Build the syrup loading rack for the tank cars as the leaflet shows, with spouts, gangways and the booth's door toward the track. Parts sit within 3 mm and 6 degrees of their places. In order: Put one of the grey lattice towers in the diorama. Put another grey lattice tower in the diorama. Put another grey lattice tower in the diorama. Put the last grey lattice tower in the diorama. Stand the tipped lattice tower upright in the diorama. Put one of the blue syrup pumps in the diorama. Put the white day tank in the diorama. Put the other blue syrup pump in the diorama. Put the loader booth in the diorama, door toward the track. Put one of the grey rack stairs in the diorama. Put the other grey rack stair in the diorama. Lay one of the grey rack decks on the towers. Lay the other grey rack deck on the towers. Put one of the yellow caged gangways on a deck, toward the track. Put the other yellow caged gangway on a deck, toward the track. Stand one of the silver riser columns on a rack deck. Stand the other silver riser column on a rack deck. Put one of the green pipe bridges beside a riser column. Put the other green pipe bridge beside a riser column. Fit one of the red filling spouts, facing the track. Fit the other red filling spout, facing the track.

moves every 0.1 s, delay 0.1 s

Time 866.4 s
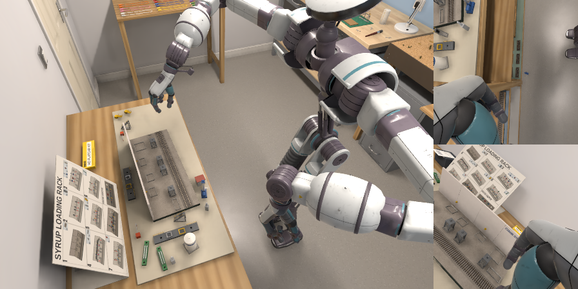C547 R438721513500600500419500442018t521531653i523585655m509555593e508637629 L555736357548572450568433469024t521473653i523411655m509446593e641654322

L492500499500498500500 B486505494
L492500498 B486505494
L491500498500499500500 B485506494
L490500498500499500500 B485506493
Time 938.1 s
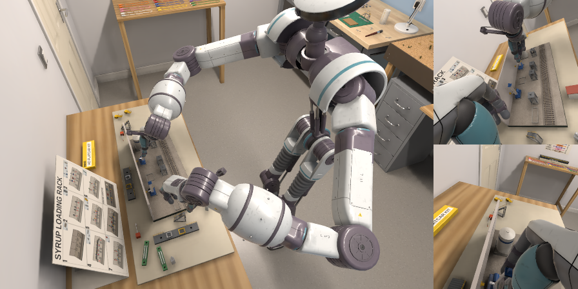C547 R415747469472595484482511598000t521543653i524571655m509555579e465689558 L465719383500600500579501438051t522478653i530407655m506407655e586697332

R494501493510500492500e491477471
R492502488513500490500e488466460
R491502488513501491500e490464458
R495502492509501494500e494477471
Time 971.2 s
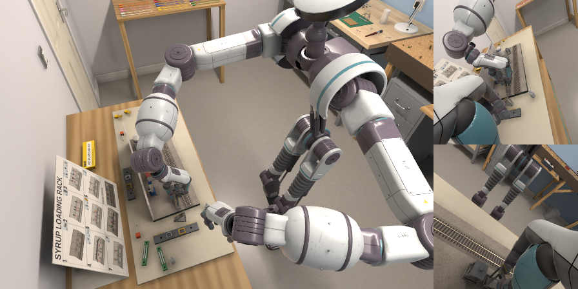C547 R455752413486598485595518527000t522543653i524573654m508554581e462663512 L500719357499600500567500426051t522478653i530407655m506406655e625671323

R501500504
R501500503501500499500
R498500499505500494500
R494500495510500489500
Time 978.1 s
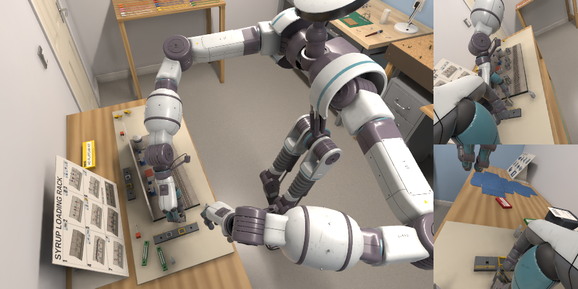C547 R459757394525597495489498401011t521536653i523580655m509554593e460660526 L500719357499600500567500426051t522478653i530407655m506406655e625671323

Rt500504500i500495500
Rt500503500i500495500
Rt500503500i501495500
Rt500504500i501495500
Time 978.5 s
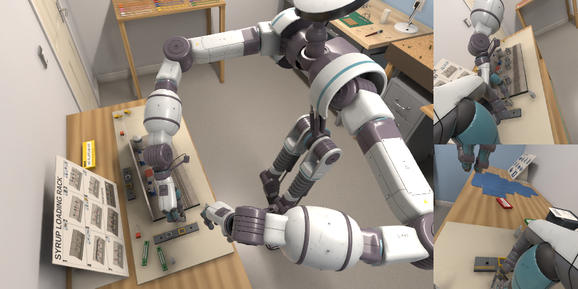C547 R459757394525597495490498401003t521541653i524574655m509554593e460661526 L500719357499600500567500426051t522478653i530407655m506406655e625671323

R500499501t500501499i500498499
R500497500t501505498i501495498m500500497
R500494500m500499496
R500490500t501506499i501495499
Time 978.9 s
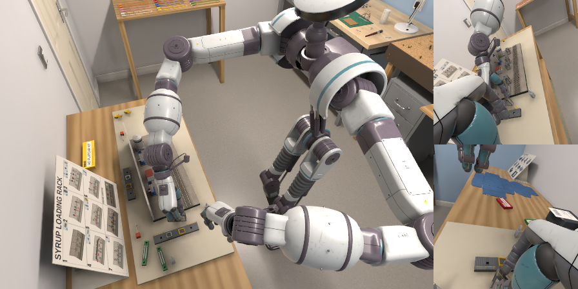C547 R459757394526597495490498401002t521541653i524572655m509555592e460661526 L500719357499600500567500426051t522478653i530407655m506406655e625671323

R500488500m500500496
R500491500m500500496
Rm500500496
Rm500500496
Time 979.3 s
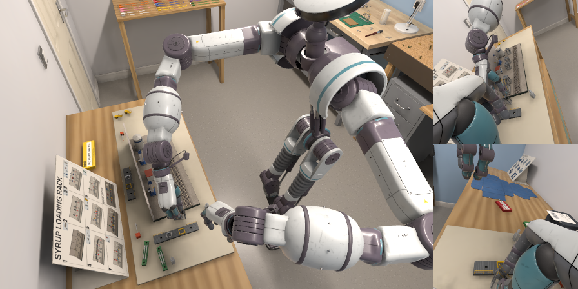C547 R459752394525597495490498401001t522542653i524572655m509554587e459659527 L500719357499600500567500426051t522478653i530407655m506406655e625671323

R500500500
Rm500501497
R500493500e500491500
R500482501
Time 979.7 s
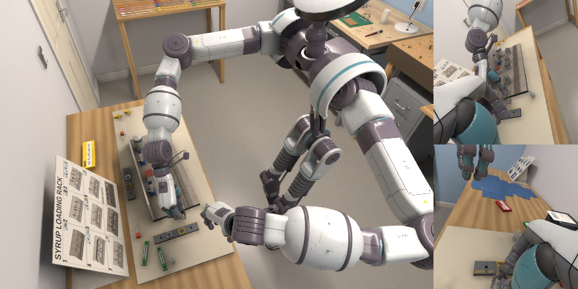C547 R459753394525597495490498401001t522542653i524572655m509554583e459659527 L499719357499600500567500426051t522478653i530407655m506406655e625671323

R498470505499502501500
R496466513499504501500
R491467525498508500500e498463529
R485472538497512500500
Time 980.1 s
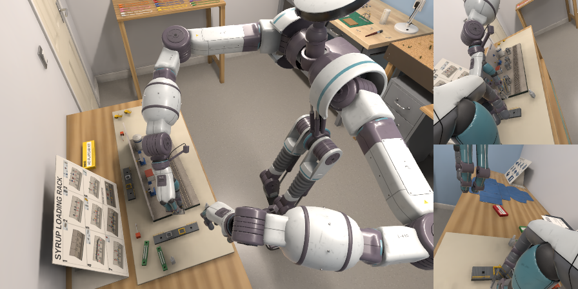C547 R458743396524597494488497401001t522542653i524572655m509555582e459650530 L500719357499600500567500426051t522478653i530407655m506406655e625671323

R481480549497515501500
R480487555497517501500e507442539
R482492549497515501500e512437523
R486495536498511501500e513446507
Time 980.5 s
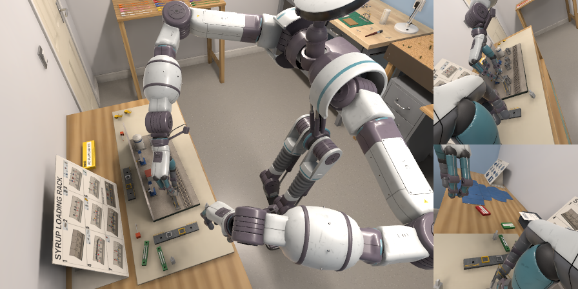C547 R452734414521597485468492405001t522542653i524572655m509555582e460630546 L499719357499600500567500426051t522478653i530407655m506406655e625671323

R491498523499508501500e510464502
R494500519500506501500e503493517
R493499520500506501500e497519537
R490497525499508501500e497532549
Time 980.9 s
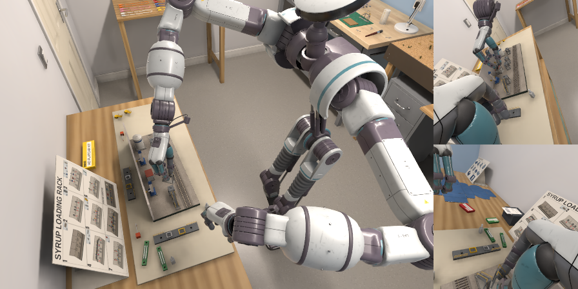C547 R448732425517596479457489411001t522542653i524572655m509555582e464616551 L500720357499600500567500426051t522478653i530407655m506406655e625672323

R487499536499511501500e500541560
R484498544498514502500e506545570
R481498551497516503500e513544573
R480500554497517503500e519540569
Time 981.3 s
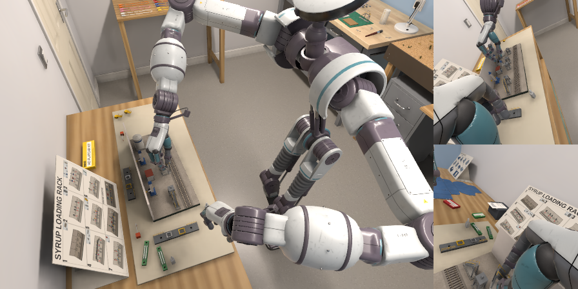C547 R443731439512596476444487418001t522542653i524572655m509555582e465631575 L499719357499600500567500426051t522478653i530407655m506406655e625671323

R479500556497518503500e523534564
R479502556498518503500e525529557
R480504556498518504500e527526552
R479504555498518504500e528522547
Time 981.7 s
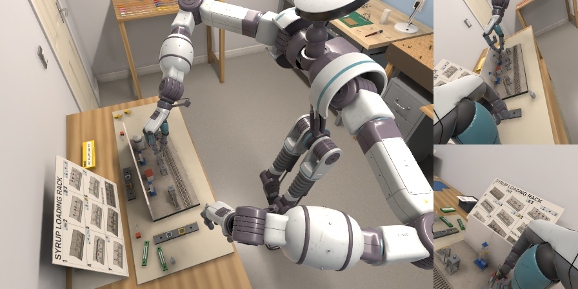C547 R435732461502596471427481434001t522542653i524572655m509555582e474645601 L500719357499600500567501426051t522478653i530407655m506406655e625671323

R480505554498517504500e528518542
R481508553499517504500e526517537
R482508550499516504500e525514531
R483510546500515503500e522513525
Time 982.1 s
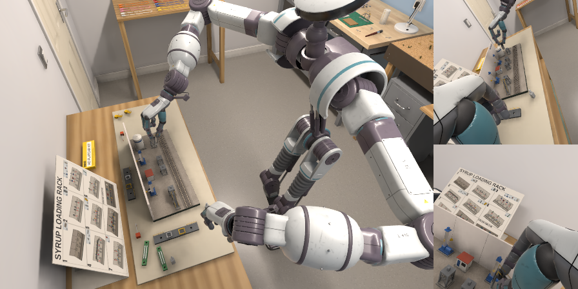C547 R427733483489595469415475454001t522542653i524572655m509555582e485653618 L500719357499600500567500426051t522478653i530407655m506406655e625671323

R485513540500513503500e518511519
R488519534500512503500e513512513
R490523524500509502500
R493525516500506502500
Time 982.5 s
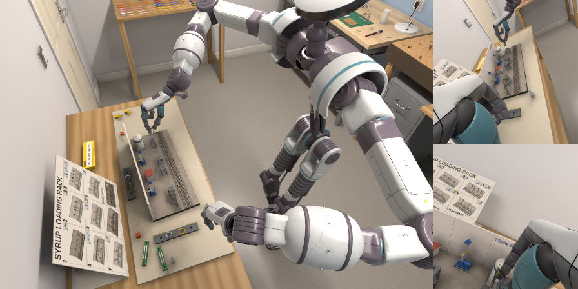C547 R421739501480594472409472471001t522542653i524572655m509555582e493658626 L500719357499600500567500426051t522478653i530407655m506406655e625671323

R497528508
R499526504
R499516501
R500507500
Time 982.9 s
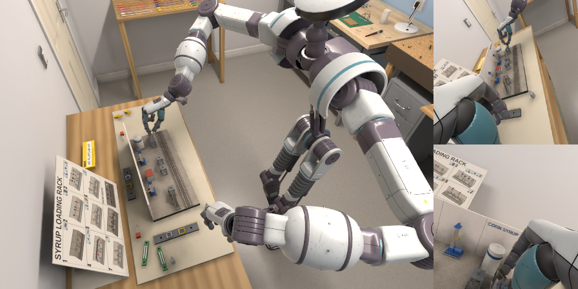C547 R419749505477593473408470476001t522542653i524572655m509555582e494663627 L500719357499600500567500426051t522478653i530407655m506406655e625671323

R500500500500501500500
hold
hold
R500502500500500501500
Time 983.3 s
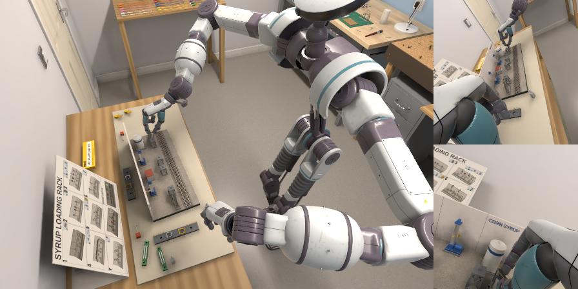C547 R419750506477593473407470477001t522542653i524572655m509555582e494664626 L500719357499600500567500426051t522478653i530407655m506406655e625671323

R499503500
R499505500499501501500
R499504500e498500498
R500505500500500500500
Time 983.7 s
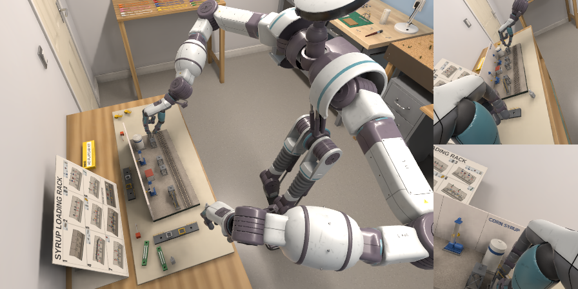C547 R419751505476593473408469477001t522542653i524572655m509555582e494665626 L500719357499600500567500426051t522478653i530407655m506406655e625671323

hold
R501502499
R503501498
R504501498
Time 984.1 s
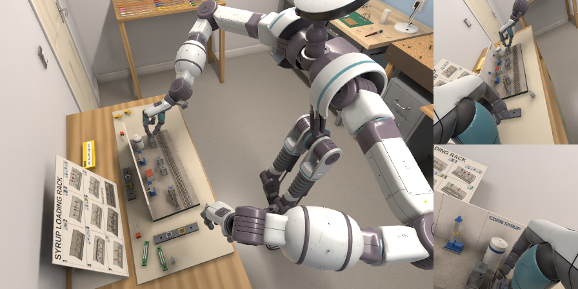C547 R419753505476593473408469477001t522542653i524572655m509555582e494665626 L500719357499600500567500426051t522478653i530407655m506406655e625671323

R503500499500500499500
R498500499501500493500
R493500499501500486500
R488501499502500482500
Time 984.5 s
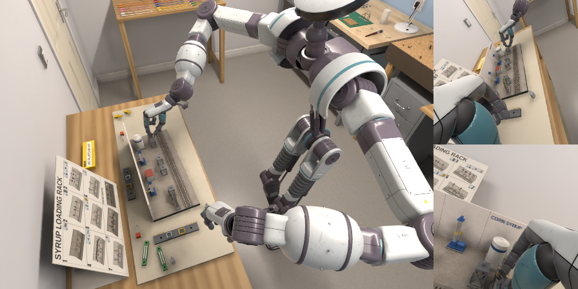C547 R420753505479594473407472477001t522542653i524572655m509555582e493664625 L500719357499600500567500426051t522478653i530407655m506406655e625671323

R488501500502500482500
R492500500501500488500
hold
hold
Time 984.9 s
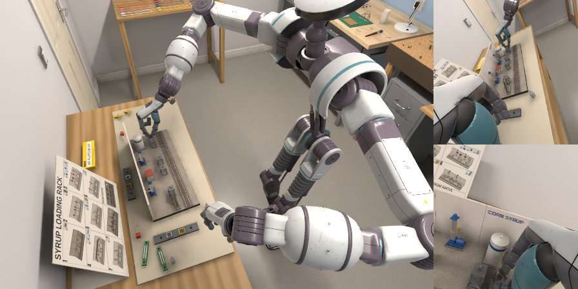C547 R417753505499597474403493477001t521542653i524572655m509555582e488657621 L499719357500600500567500426051t522478653i530407655m506406655e625671323

hold
hold
Rt501502499i500497499
Rt501500500i500499500
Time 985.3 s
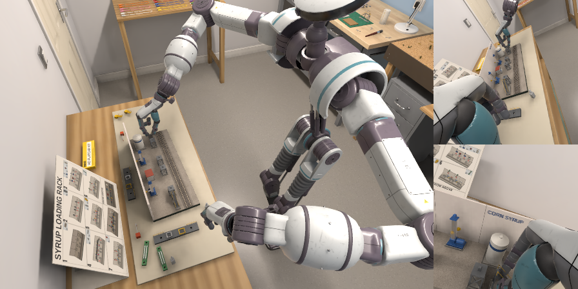C547 R417753505500597474403494477001t521542653i524572655m509555582e488657621 L500719357499600500567500426051t522478653i530407655m506406655e625671323

R500501500t500499500i500501500
hold
Rt500499500i500501500
Rt500499500i500502500
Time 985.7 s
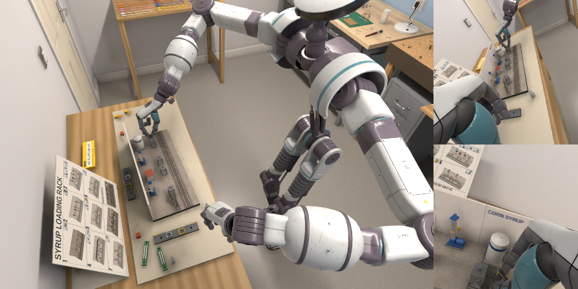C547 R417753505500597474403494477003t522541653i524573655m509555582e488657621 L500719357499600500567500426051t522478653i530407655m506406655e625671323

Rt500496500i499505500
hold
Rt500498500i499504500m500498504
Rm500499506
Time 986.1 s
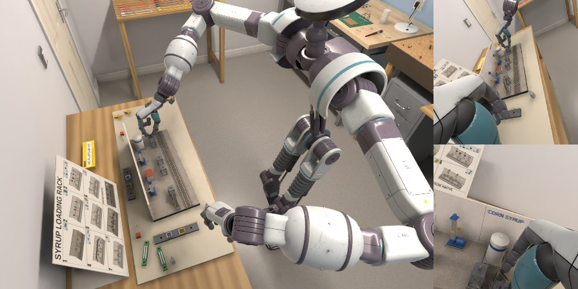C547 R417753505500597474403494477008t521538653i524577655m509555582e488657621 L500719357499600500567500426051t522478653i530407655m506406655e625671323

hold
Rm500500503
Rm500500503
hold
R500497500m500500503
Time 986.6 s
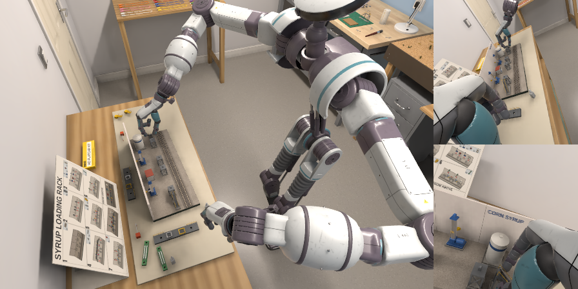C547 R417753505500597474403494477009t521537653i523579655m509553588e488657621 L500719357499600500567500426051t522478653i530407655m506406655e625671323

R500491500m500500503e499492499
R500485500
R500480499m500501502
R501479500
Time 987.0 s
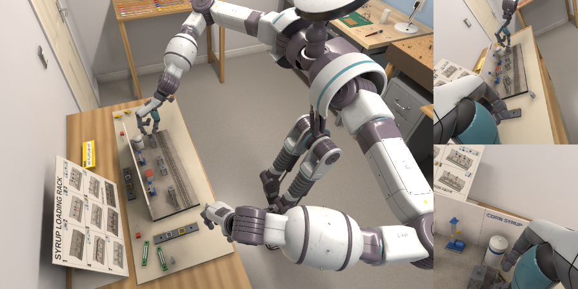C547 R417750505500597474403494477009t521537653i523579655m509553592e488655621 L499719357499600500567500426051t522478653i530407655m506406655e625671323

R500478500
R500484500
R500492500
hold
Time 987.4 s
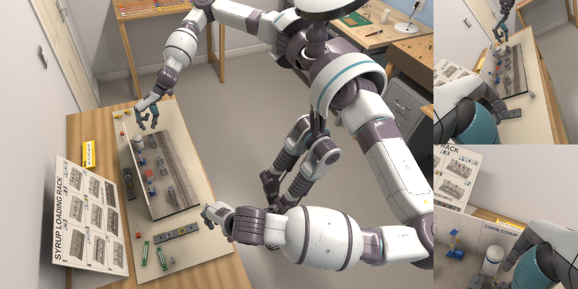C547 R417742505500597474403494477009t521537653i523579655m509554593e490652623 L500719357499600500567500426051t522478653i530407655m506406655e625671323

hold
hold
Rt500499500i500502500
Rt500488502i499514502
Rt500471503i498532502
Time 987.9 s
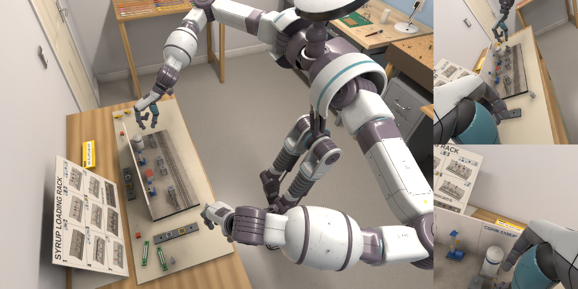C547 R417742505500597474403494477011t521537653i523581655m509554593e490652623 L500719357499600500567500426051t522478653i530407655m506406655e625671323

Rt500459500i499538499
Rt500462496i499533495
Rt500476496i500520496
hold
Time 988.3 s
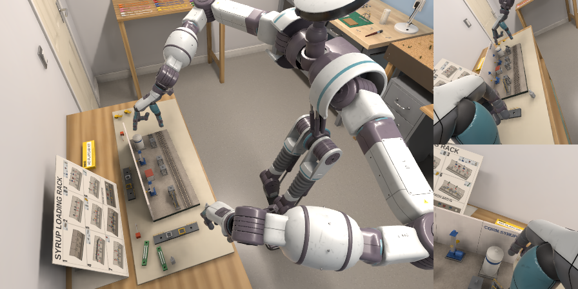C547 R417742505500597474403494477076t521493653i521624654m509554593e490652623 L500719357499600500567500426051t522478653i530407655m506406655e625671323

hold
hold
R501493495500498500500t500503501i500497501
R503487489501496500500t500506501i500494501
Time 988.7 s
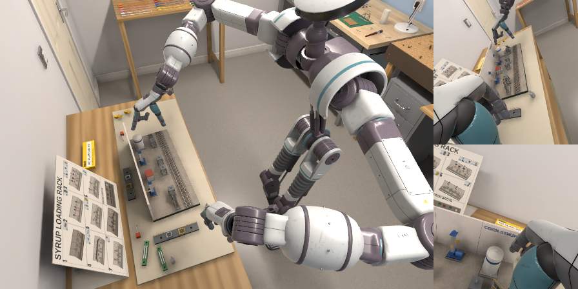C547 R417742505500597474403494477084t521486652i521628653m509554593e490652623 L500719357499600500567500426051t522478653i530407655m506406655e625671323

R506485478502492500500t500509501i500491501e490488488
R509491469502488500500t500510500i500491500e485488481
R511494458502484500500t500510500i500493499e480488474
R513497452503482500500t500511500e476489467
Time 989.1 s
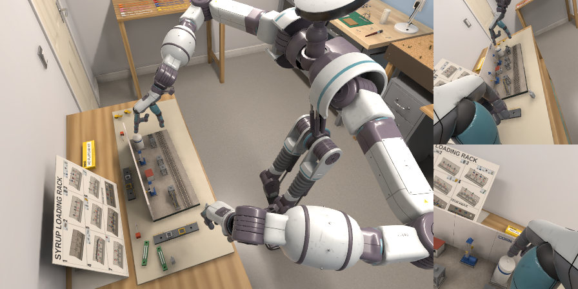C547 R419737495503597476406494465066t521498653i522615656m509554593e486648619 L500719357499600500567500426051t522478653i530407655m506406655e625671323

R515498446503480500500t500511500i500495499e474488460
R516499443503478501500t501510499i500493500e473487455
R516498441503478502500t501510494i500491496e474485451
R517501441503478502500t502511486i501490490e475486447
